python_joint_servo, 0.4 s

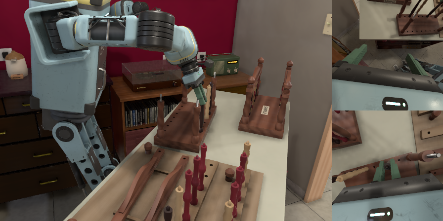R joints 107 36 -114 111 -116 76 -73, 482 -200 171, 39 -19 -90, -44 -90 0, 16. L joints 127 103 -110 136 96 -60 -7, 338 351 296, 49 -42 -76, -64 -77 0, 110. Torso joints 513. Base. Camera 265 -1178 585, 7 90 -42, 100 -7 2
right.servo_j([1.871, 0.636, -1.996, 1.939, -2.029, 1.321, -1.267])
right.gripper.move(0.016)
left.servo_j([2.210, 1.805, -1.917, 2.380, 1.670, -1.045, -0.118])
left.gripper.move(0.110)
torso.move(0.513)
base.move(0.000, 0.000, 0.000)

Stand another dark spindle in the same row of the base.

right.servo_j([1.857, 0.634, -2.003, 1.924, -2.040, 1.306, -1.270])
right.gripper.move(0.000)
left.servo_j([2.213, 1.800, -1.914, 2.378, 1.672, -1.045, -0.114])
torso.move(0.512)
